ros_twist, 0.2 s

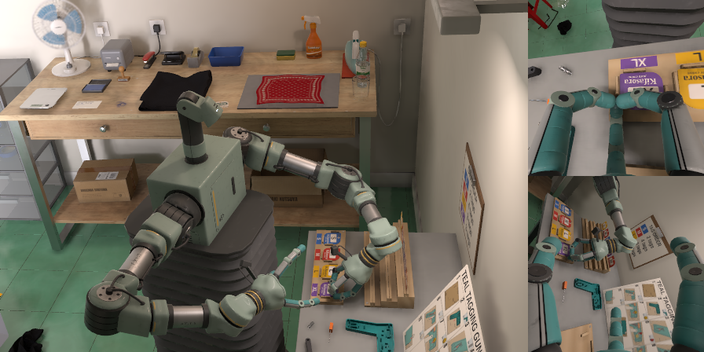R 404 -221 277, 31 93 -20, 89 -21 40, 142, tips 0 -82 147, 71 41 147, -71 41 147. L 435 -14 37, -58 -29 -76, -59 79 15, 5, tips 0 9 133, 8 -5 133, -11 -6 147. Base. Camera 875 -1336 1383, -36 75 -55, 92 38 -8

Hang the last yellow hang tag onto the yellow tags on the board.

right_twist: {linear: {x: 0.000, y: 0.000, z: 0.000}, angular: {x: 0.00, y: 0.00, z: 0.00}}
right_gripper: {position: 0.142}
right_thumb: {thumb_x: 0.000, thumb_y: 0.000, thumb_z: 0.000}
right_index: {index_x: 0.000, index_y: 0.000, index_z: 0.000}
right_middle: {middle_x: 0.000, middle_y: 0.000, middle_z: 0.000}
left_twist: {linear: {x: 0.059, y: 0.108, z: 0.041}, angular: {x: 0.07, y: -0.29, z: 0.04}}
left_gripper: {position: 0.005}
left_thumb: {thumb_x: 0.000, thumb_y: 0.000, thumb_z: 0.000}
left_index: {index_x: 0.000, index_y: 0.000, index_z: 0.000}
left_middle: {middle_x: 0.008, middle_y: 0.000, middle_z: -0.001}
cmd_vel: {linear: {x: 0.000, y: 0.000}, angular: {z: 0.00}}
